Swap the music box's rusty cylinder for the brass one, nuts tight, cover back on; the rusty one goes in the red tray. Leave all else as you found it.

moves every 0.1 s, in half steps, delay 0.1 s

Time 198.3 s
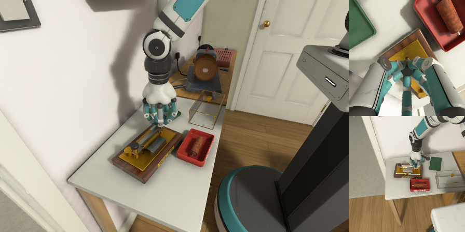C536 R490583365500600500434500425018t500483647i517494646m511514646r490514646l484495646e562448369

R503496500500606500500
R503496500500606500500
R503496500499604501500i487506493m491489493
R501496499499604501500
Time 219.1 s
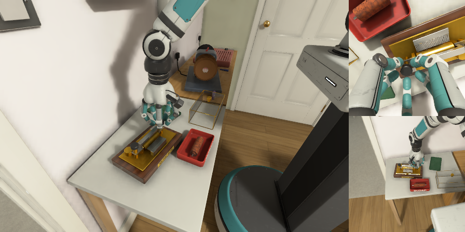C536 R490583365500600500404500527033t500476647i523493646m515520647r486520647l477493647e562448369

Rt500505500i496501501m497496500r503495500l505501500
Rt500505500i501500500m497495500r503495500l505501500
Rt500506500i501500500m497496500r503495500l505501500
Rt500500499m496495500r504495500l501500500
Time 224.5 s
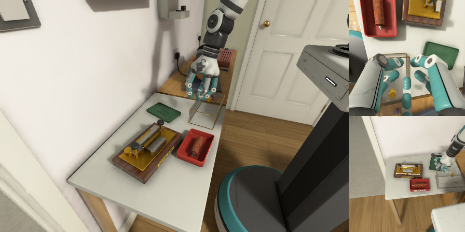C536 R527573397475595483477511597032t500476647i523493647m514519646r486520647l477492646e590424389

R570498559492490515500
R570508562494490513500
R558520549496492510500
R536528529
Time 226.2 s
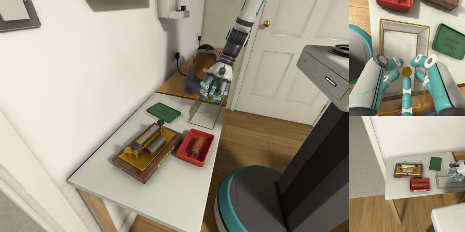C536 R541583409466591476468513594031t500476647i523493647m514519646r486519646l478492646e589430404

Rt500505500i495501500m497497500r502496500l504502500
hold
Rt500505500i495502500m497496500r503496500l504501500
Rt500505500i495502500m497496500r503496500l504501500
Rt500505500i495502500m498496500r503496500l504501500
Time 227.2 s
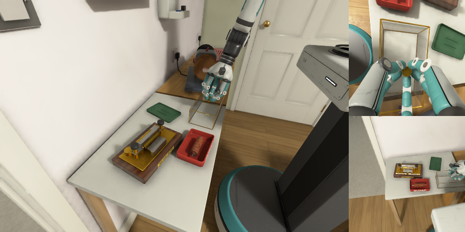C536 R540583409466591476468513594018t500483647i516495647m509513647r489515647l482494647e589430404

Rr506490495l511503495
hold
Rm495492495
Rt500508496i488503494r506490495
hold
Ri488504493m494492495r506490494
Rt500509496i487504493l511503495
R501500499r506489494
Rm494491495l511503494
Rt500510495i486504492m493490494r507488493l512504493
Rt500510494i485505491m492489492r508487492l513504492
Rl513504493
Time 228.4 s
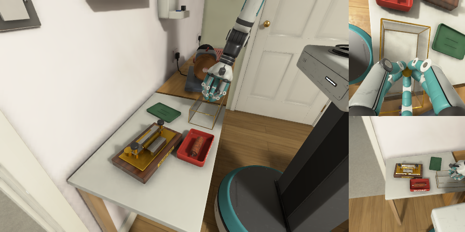C536 R540583409466591476468513594016t500485647i515495647m509513646r490514647l484495646e589430404

R503490500
R503472500m492490493
R499446499
R497422495
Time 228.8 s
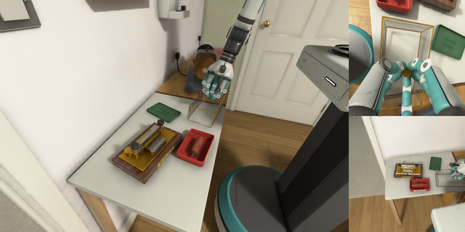C536 R540578409466591476468513594015t500485646i515496646m508513646r490514647l484495646e593426401

R488412484500502500500i486503492m494489493
R470416468
R452432452500502500500
R437456439499504501500
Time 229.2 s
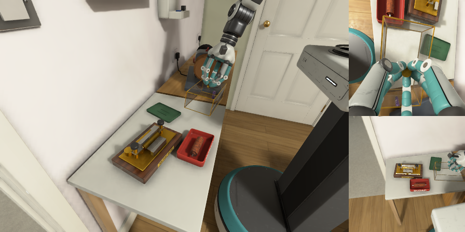C536 R534561402466591477469512594015t500485646i515496646m508513646r490514647l484495646e603418389

R431474431499504501500
R429484429499504501500
R429488429499504501500i486503493m495489493l513505492
R429490429
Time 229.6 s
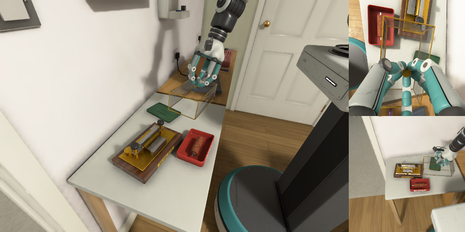C536 R518557386465591478472512595015t500485646i515496646m508513646r490514647l484495646e599419383

R431490431500504500500
R431488431
R429488429499504501500
R429488429
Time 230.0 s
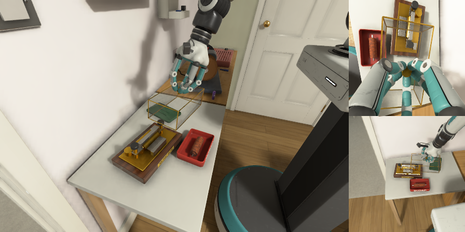C536 R502556371465591479475512596015t500485646i515496647m509513646r490514647l484495646e591422377

R432490429499502501500
R432492429499504501500
R437504436
R446524447499502501500
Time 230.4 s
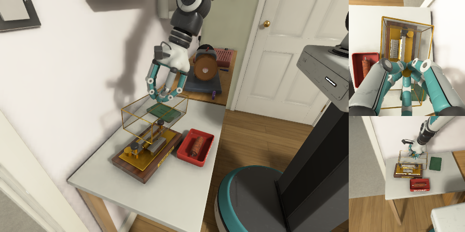C536 R486555355465591480477512596015t500485646i515496647m509513646r490514647l484495646e582427371

R465540467
R488548487
R500546500
R503540503
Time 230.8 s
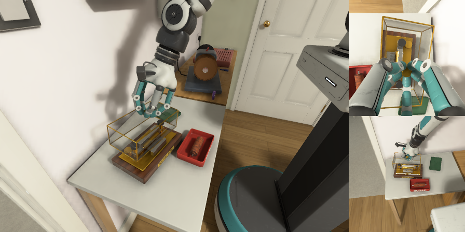C536 R481566350464591479477513596015t500485646i515496647m509513646r490514647l484495646e574434368

R503526503
R503510503
hold
hold
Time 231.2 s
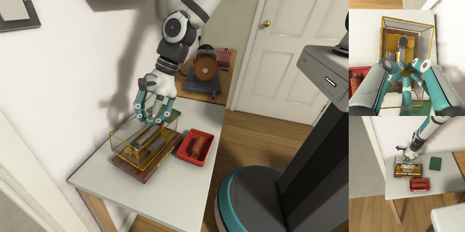C536 R481570350464591479477513596015t500485646i515496647m509513646r490514647l484495646e572436368

hold
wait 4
R503496500501498496500
R501498501506496487500
R500502503508498485500
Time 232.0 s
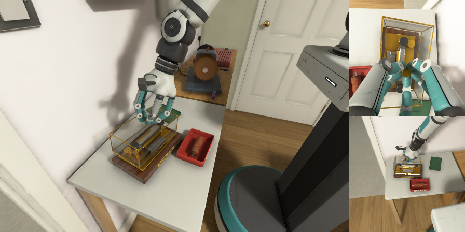C536 R482570350469593481476512596015t500485646i515496647m509513646r490514647l484495646e571437368

R501506501
R503506500
R503506503500498500500
R503506503
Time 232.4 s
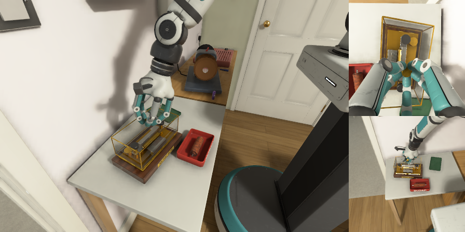C536 R482572350472594482476511596015t500485646i515496647m509513646r490514647l484495646e569439367

R501508501
R503508500
R504506501
R503506503
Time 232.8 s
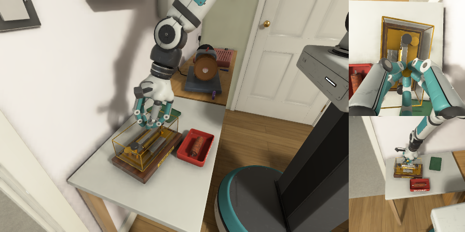C536 R482574350472594482476511596015t500485646i515496647m509513646r490514647l484495646e568440367

R501508501
R501504501
hold
R504498501
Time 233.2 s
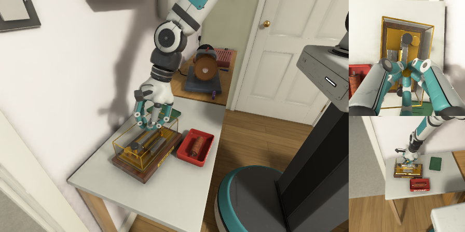C536 R481576350472594482476511596015t500485646i515496647m509513646r490514647l484495646e567441367

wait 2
Rt500505497i493501496m498494497r505493496l507503496
Rt500499500i499500500m499500500r500499500l500500501
Ri501500500m500501500r500501500l499500500
R501500501m500501500r499501500
R501500501t500500499i501500499m501501499l499500499
Rt500499500r499501500
Rt500495500i505498500m503504500r497504500l495498500
Rt500493500i507497499m504505500r496505499l493498500
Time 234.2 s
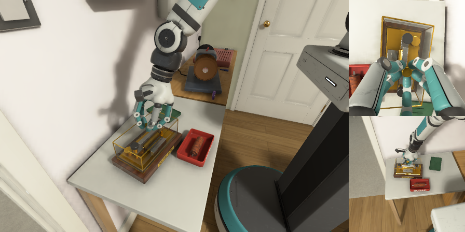C536 R481576350472594482476511596021t500482647i518495647m510515645r488516647l482494646e567441367

Ri505498500m504504501r497503500l495498501
Rt500497500m502502501
R506490502l501500500
R509476505l501500500
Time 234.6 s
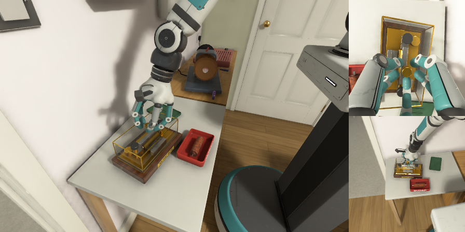C536 R482576350472594482476511596031t500476647i523493647m514519647r486519647l477492647e568441367

R513456509r501500500
R515438510
R516428512
R516422512
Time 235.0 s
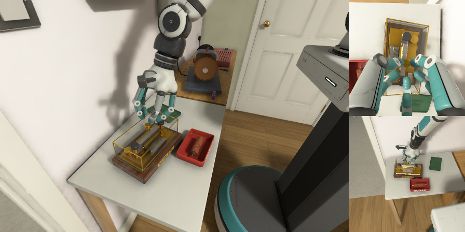C536 R484564352472594482476511596031t500476647i523493647m514519647r486519647l478492647e575433369

R515430510
R512448508
R509470505
R503486503
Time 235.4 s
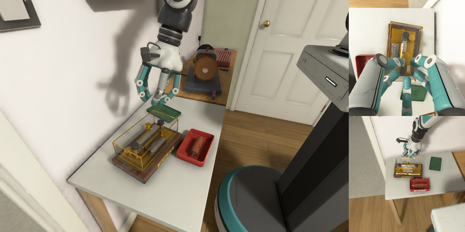C536 R487552354472594482476511596031t500476647i523493647m514519647r486519647l478492647e582428370

hold
hold
R504498501
hold
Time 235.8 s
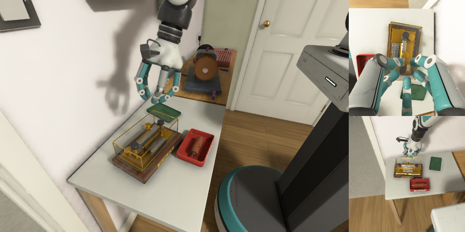C536 R487552354472594482476511596031t500476647i523493647m514519647r486519647l478492647e582427370

hold
hold
hold
hold
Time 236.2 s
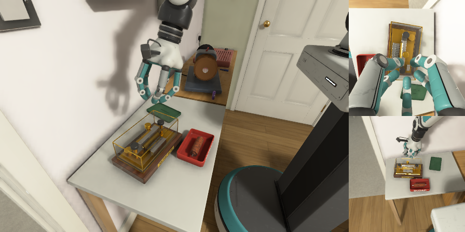C536 R487552354472594482476511596031t500476647i523493647m514519647r486519647l478492647e582427370

hold
hold
hold
hold
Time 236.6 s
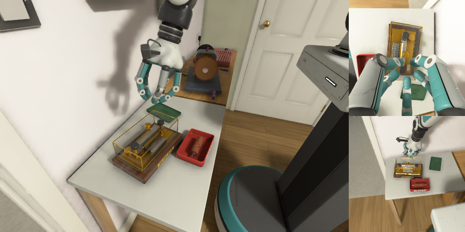C536 R487552354472594482476511596031t500476647i523493647m514519647r486519647l478492647e582427370

done
